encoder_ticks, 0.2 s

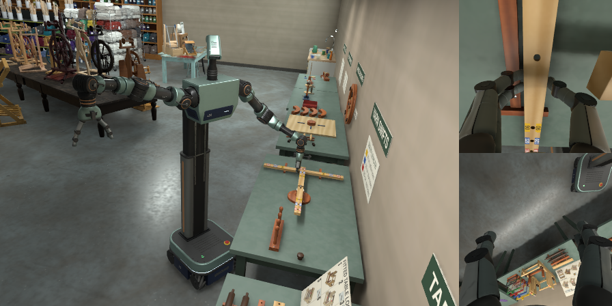R joints -16 113 23 -65 104 30, 262 -810 596, 0 0 -100, 0 100 0, 126, tips 0 -75 146, 12 74 147, -12 74 147. L joints -1 45 59 50 -67 100, 352 596 30, 0 0 -100, 55 -84 0, 30, tips 0 24 145, 12 -23 146, -12 -23 146. Torso joints 881. Base. Camera 1572 -1245 1170, -66 62 -43, 66 75 5
1865,3336,2313,1303,3228,2384,126,0,-75,146,12,74,147,-12,74,147,2041,2556,2715,2612,1280,3186,30,0,24,145,12,-23,146,-12,-23,146,881,0,0,2048

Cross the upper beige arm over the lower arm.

1863,3336,2310,1305,3228,2382,126,0,-75,146,12,74,147,-12,74,147,2029,2567,2737,2621,1273,3198,15,0,-6,131,12,2,137,-12,-1,137,881,0,0,2048
